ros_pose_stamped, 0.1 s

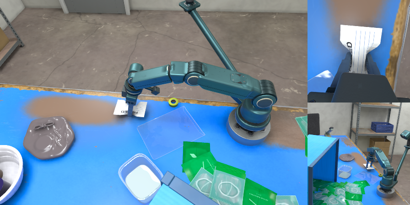R 340 -308 15, 18 -14 -97, -63 -78 0, 31. Camera 480 245 760, -25 -57 -79, -87 49 -7
pose: {position: {x: 0.3401, y: -0.3078, z: 0.0145}, orientation: {x: 0.936, y: -0.332, z: 0.107, w: 0.038}}
gripper: {position: 0.0311}

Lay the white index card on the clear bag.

pose: {position: {x: 0.3401, y: -0.3078, z: 0.0315}, orientation: {x: 0.936, y: -0.332, z: 0.107, w: 0.038}}
gripper: {position: 0.0212}
